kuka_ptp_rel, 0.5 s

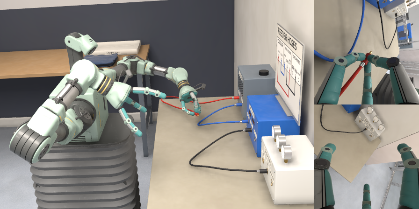R joints 40 103 19 140 -103 97 -88, 325 -350 350, 78 7 -62, 27 -93 23, 142, tips 0 -82 147, 71 41 147, -71 41 147. L joints 84 74 -93 101 -57 54 -76, 500 281 83, 31 -78 -55, 27 -48 83, 10, tips 0 11 144, 13 -4 145, -13 -4 145. Torso joints 296. Base. Camera 443 -1643 880, -6 93 -36, 100 4 -6

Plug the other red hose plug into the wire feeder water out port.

R: PTP_REL {A1 -0.06, A2 0.10, A3 0.06, A4 -0.07, A5 0.10, A6 -0.07, A7 -0.01}
L: PTP_REL {A1 5.87, A2 -5.16, A3 -11.16, A4 9.09, A5 -5.40, A6 -29.41, A7 35.49}
L: GRIP(0.0)
L: SET_thumb({thumb_x 0.0, thumb_y 1.4, thumb_z 0.5})
